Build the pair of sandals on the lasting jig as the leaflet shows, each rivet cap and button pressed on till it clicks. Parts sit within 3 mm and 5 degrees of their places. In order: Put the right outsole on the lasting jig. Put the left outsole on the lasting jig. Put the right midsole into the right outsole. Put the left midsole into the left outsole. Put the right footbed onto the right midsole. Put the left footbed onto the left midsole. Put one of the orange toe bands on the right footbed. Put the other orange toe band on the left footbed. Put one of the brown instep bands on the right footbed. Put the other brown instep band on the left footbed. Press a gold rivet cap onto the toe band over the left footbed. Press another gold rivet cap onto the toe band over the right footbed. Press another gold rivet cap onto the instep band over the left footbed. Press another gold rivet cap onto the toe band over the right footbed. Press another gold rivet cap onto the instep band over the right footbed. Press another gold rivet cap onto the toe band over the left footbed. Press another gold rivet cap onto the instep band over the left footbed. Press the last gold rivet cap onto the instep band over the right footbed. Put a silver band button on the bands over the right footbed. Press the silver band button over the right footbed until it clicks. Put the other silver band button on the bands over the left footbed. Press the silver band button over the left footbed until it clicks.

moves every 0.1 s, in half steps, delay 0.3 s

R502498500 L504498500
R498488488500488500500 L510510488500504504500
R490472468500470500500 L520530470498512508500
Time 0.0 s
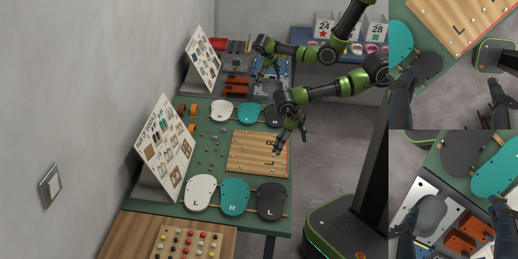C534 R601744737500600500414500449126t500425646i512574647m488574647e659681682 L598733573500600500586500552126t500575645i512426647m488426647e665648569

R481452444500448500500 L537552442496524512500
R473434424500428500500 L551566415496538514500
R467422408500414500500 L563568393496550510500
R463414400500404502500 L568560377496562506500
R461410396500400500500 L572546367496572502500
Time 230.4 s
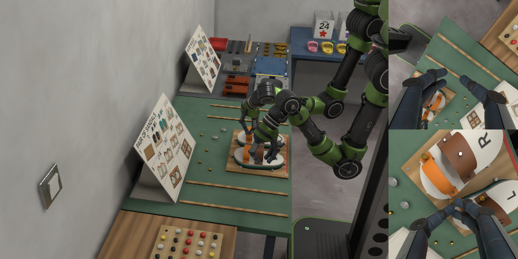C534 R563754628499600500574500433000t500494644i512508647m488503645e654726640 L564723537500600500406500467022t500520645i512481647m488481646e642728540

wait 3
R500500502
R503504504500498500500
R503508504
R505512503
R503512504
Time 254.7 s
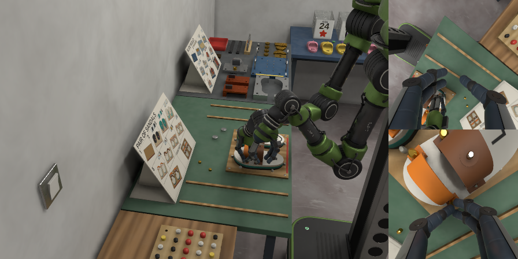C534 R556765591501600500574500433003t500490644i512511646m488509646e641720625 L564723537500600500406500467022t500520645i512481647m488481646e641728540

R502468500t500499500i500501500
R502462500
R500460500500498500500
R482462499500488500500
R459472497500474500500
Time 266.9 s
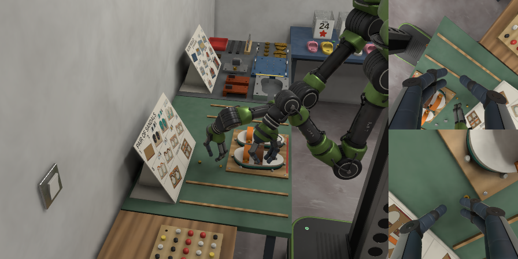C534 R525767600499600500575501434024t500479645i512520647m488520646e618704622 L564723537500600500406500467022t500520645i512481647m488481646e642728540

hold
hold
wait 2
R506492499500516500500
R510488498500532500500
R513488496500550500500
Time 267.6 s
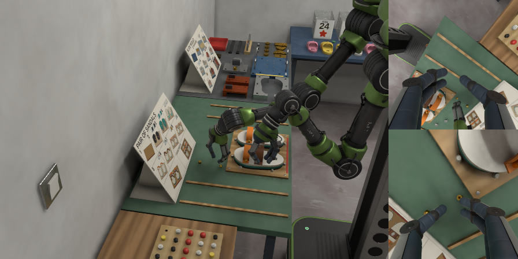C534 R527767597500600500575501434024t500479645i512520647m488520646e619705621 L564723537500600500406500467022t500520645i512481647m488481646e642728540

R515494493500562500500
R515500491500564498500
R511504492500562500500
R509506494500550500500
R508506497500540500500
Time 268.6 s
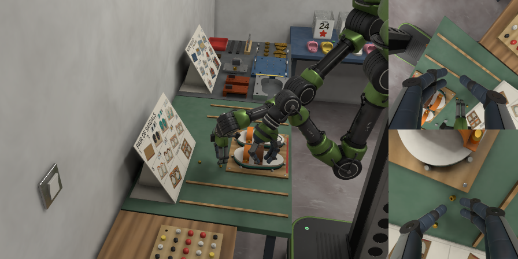C534 R530767595500600500528500404024t500479645i512520647m488520646e611695615 L564723537500600500406500467022t500520645i512481647m488481646e642728540

hold
hold
R504514513
R506530523
R507538525
R505534517
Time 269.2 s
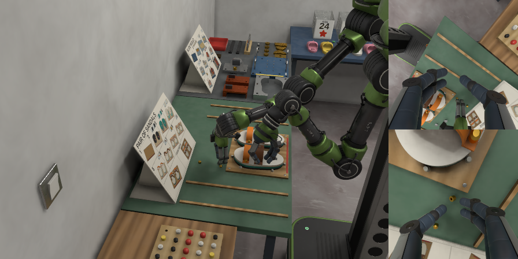C534 R530768595500600500527500404024t500479645i512520647m488520646e611694615 L564723537500600500406500467022t500520645i512481647m488481646e642728540

R504522509
R503512506
hold
hold
hold
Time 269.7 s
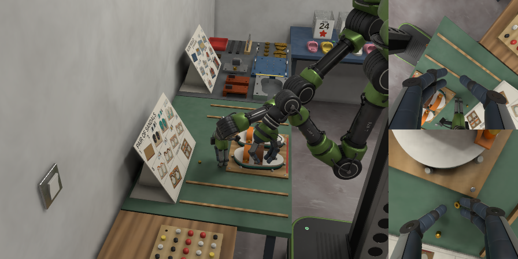C534 R530774598500600500527500404024t500479645i512520647m488520646e610694616 L564723537500600500406500467022t500520645i512481647m488481646e642728540

R501498506
R499496508498502500500
R498496511
R498496513
R500498514500500500500
R500498514
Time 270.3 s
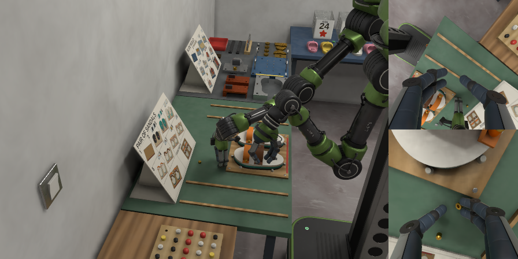C534 R530774599500600500526500404024t500479645i512520647m488520646e610694617 L564723537500600500406500467022t500520645i512481647m488481646e642728540

R500498512
R500496510
R500494510
R500490512
R500484512
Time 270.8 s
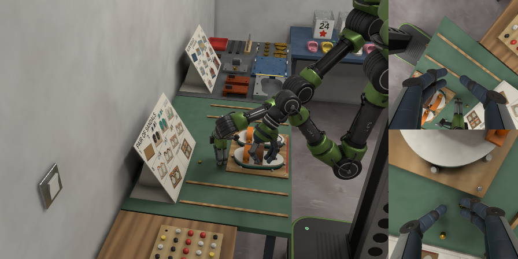C534 R529774601500600500526500403024t500479645i512520647m488520646e610695618 L564723537500600500406500467022t500520645i512481647m488481646e642728540

R500476512
R501464508
R503456504
R505464493
R505478483
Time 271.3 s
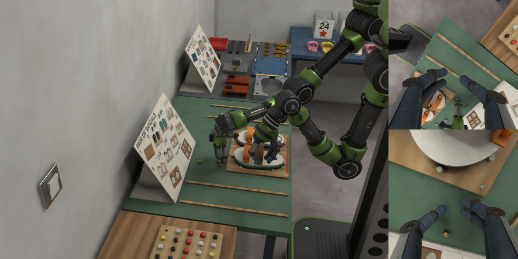C534 R529772603500600500526500404024t500479645i512520647m488520646e611696619 L564723537500600500406500467022t500520645i512481647m488481646e642728540

R506490475
R505494471
hold
hold
R504498497
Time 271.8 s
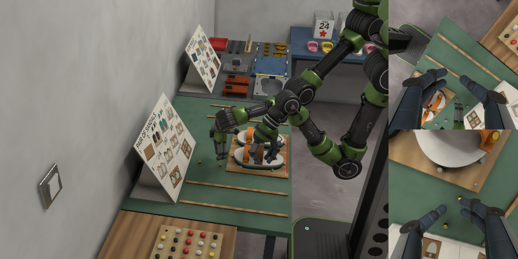C534 R529767601500600500526500404024t500479645i512520647m488520646e612697619 L564723537500600500406500467022t500520645i512481647m488481646e642728540

hold
hold
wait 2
R501518516500504500500
R499536531500506500500
R500546533500506500500
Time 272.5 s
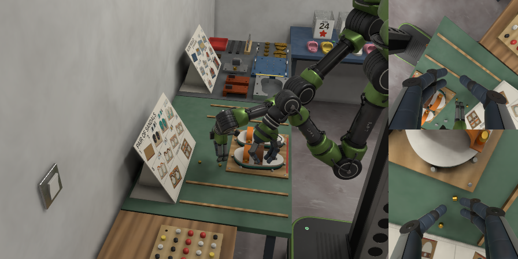C534 R529767598500600500526500404024t500479645i512520647m488520646e611696617 L564723537500600500406500467022t500520645i512481647m488481646e642728540

R501544526500504500500
R501530516
hold
hold
hold
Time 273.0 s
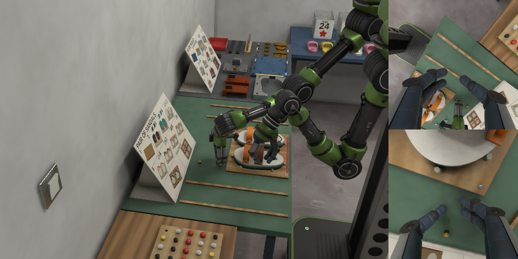C534 R529774603501600500523500403024t500479645i512520647m488520646e609694618 L564723537500600500406500467022t500520645i512481647m488481646e642728540

hold
hold
R503500506500502502500
R503500508m500500501
R502500512
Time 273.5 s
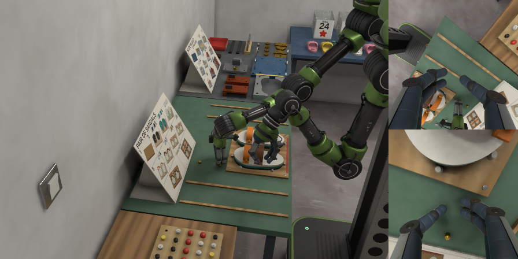C534 R529775603500600500523500403024t500479645i512520647m488520646e609693618 L564723537500600500406500467022t500520645i512481647m488481646e642728540

R502502512
R502504512
R502504512
R502504510
R502502510
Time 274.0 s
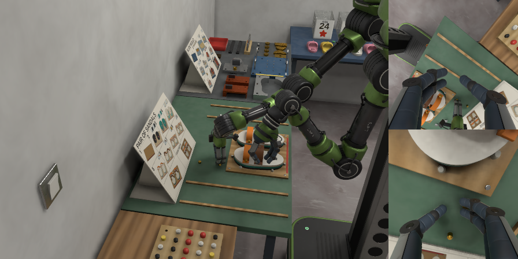C534 R528775605499600500522500402023t500479645i512520646m488519647e609694619 L564723537500600500406500467022t500520645i512481647m488481646e642728540

R500498512m500501500
R500492512
R500484512
R502476512
R502464510
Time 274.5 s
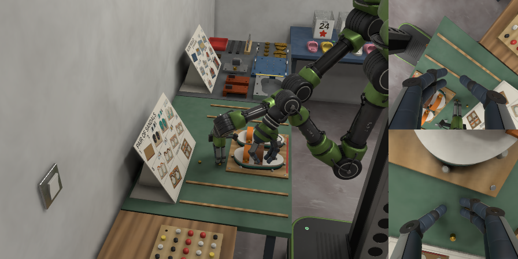C534 R528775606500600500522500403023t500479645i512520647m488520647e609695620 L564723537500600500406500467022t500520645i512481647m488481646e642728540

R503456504
R504462489
R505476473
R505486460
R507492458
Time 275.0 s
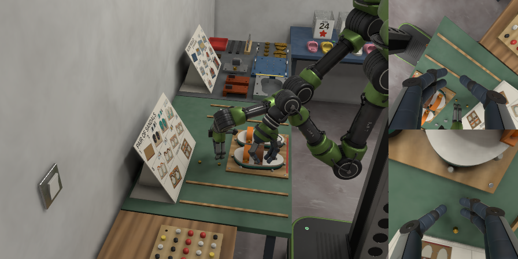C534 R528770608499600500522500403024t500479645i512520647m488520647e611697622 L564723537500600500406500467022t500520645i512481647m488481646e642728540

R507496468
hold
hold
hold
hold
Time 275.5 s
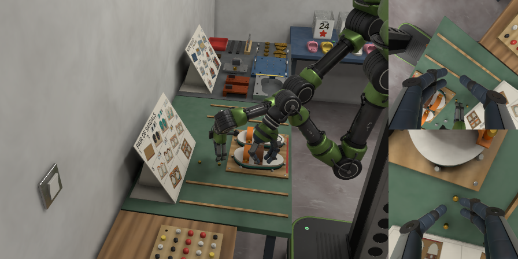C534 R528768600499600500522500403024t500479645i512520647m488520647e610695618 L564723537500600500406500467022t500520645i512481647m488481646e642728540

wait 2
R502494500500486500500t500501500i500499500m500499500
R502492498500470500500
R502494498500456500500
R501498496500450500500
R501504496500454500500
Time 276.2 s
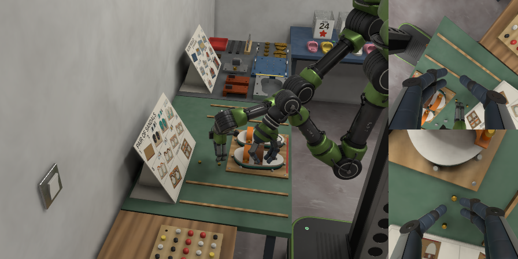C534 R528767600500600500528500404023t500480645i512519647m488520647e611696618 L564723537500600500406500467022t500520645i512481647m488481646e642728540

R502508498500462500500
R502508500500476500500
hold
hold
R502500502
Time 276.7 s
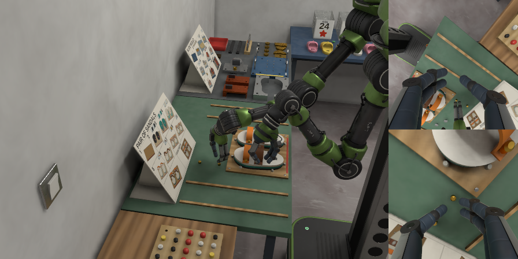C534 R528768599500600500553500415022t500480645i512519646m488519647e615701620 L564723537500600500406500467022t500520645i512481647m488481646e642728540

hold
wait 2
R502514500
R504528499
R504534499
R504530501
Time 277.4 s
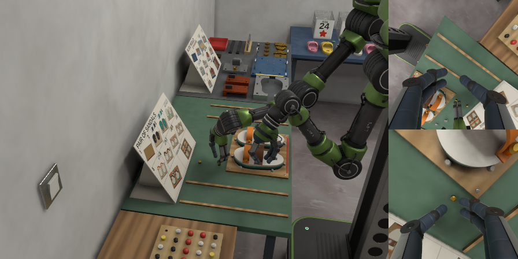C534 R528769599500600500556500417022t500480645i512519646m488519647e616701620 L564723537500600500406500467022t500520645i512481647m488481646e642728540

R502520502
hold
hold
hold
hold
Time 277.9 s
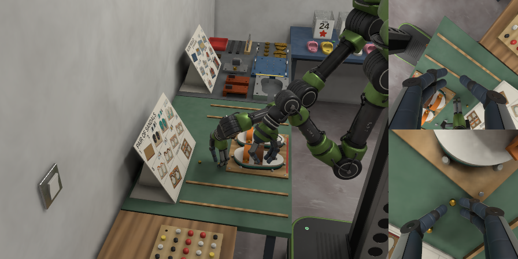C534 R528775599500600500556500417022t500480645i512519646m488519647e615700619 L564723537500600500406500467022t500520645i512481647m488481646e642728540

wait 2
Rt500505500i500495500m500494500
hold
Rt500505500i500495500m500494500
Rt500505500i500495500m500494500
Rt500505500i500495500m500494500
Rt500505500i500495500m500494500
Rt500505500i500495500m500494499
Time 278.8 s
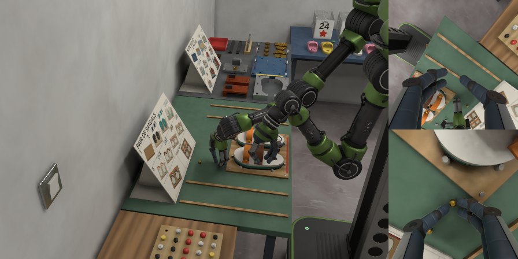C534 R528775599500600500556500417013t500484645i512515647m488514647e615700619 L564723537500600500406500467022t500520645i512481647m488481646e642728540

Rt500503500i500498500m500495499
Rt500503498i500497498m500497498
Rt500504497i500496497m500497498
Rt500506498i500494498m500497499
Rt500504499
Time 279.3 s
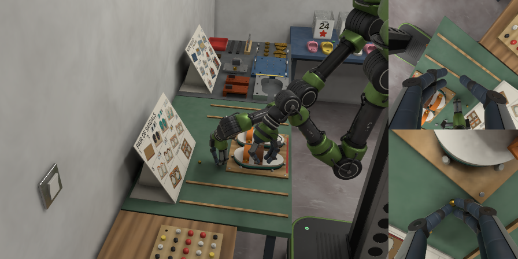C534 R528775599500600500556500417001t500490646i512510647m488506646e615700619 L564723537500600500406500467022t500520645i512481647m488481646e642728540

hold
Rt500503499
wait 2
R502488502
R504476501
R512458498500498500500t500504498m500498499
R525446493500496500500
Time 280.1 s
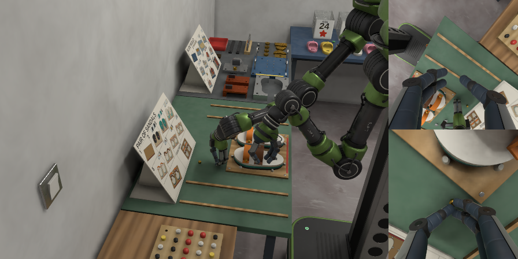C534 R528775599500600500556500417000t500493644i512508646m488504646e615700619 L564723537500600500406500467022t500520645i512481647m488481646e642728540

R550436487500492500500t500503499
R575430478500488500500
R603426472500482500500t500504498i500495498m500498499
R622426468500478500500t500505498i500494498m500497499
R636434468500476500500t500506497i500494497m500496498
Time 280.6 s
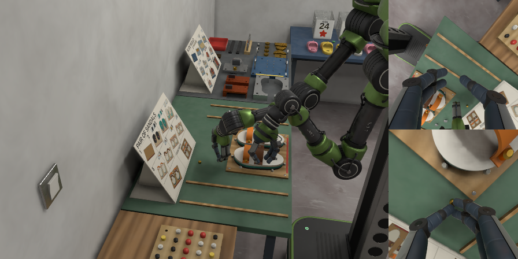C534 R532766597500600500558500418000t500493644i512508647m488503645e622707621 L564723537500600500406500467022t500520645i512481647m488481646e642728540

R641444471500476498500t500507497i500493497m500495498
R634464478500478498500t500508496i500492496m500495498
R619484485500482498500
R586510491500486498500
R552526497
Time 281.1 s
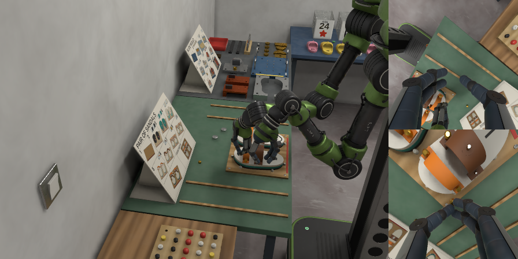C534 R556753590499600500569501428000t500494644i512508647m488502645e641719624 L564723537500600500406500467022t500520645i512481647m488481646e642728540

R524526500t500506497i500493497m500497498
Rt500503499i500495498m500499500
Rt500502499i500496498m500501500
hold
hold
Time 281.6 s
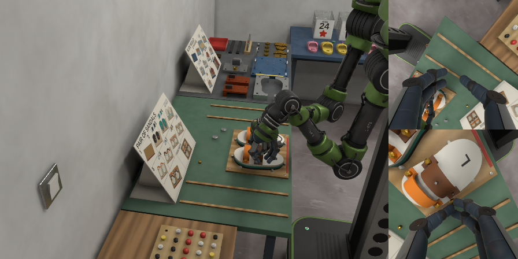C534 R569754589500600500574500433000t500494644i512508647m488502645e649723627 L564723537500600500406500467022t500520645i512481647m488481646e642728540

Rm500499500
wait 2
R502502502
R502506502
R503510504
R503512504
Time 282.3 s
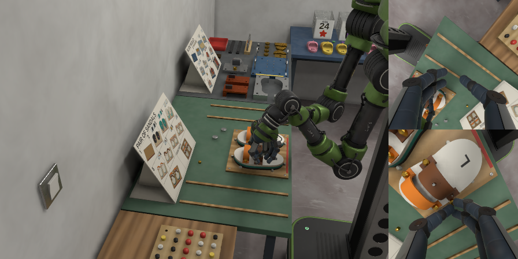C534 R570755588500600500574500433000t500493644i512508646m488503646e649723627 L564723537500600500406500467022t500520645i512481647m488481646e642728540

R503512504
R503512504
R503512504
R503512504
R502514502
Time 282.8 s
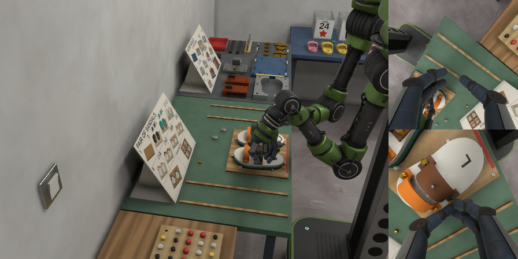C534 R570758589500600500574500433000t500493644i512508646m488503646e650723628 L564723537500600500406500467022t500520645i512481647m488481646e642728540

R502514502
R502514502
R502514502
R502514502
R502514502
